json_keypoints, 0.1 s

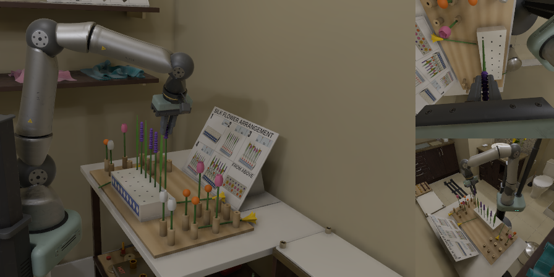R 225 -336 300, 27 26 -93, -70 71 0, 12. Camera -920 -733 670, 93 21 -31, 24 -97 4
{"arm": {"points": [191.9, -367.5, 411.4, 235.9, -347.7, 300.3, 213.2, -324.5, 300.2]}}

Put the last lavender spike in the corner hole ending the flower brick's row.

{"arm": {"points": [193.3, -367.5, 401.4, 236.2, -347.0, 290.2, 214.9, -325.3, 290.1]}}
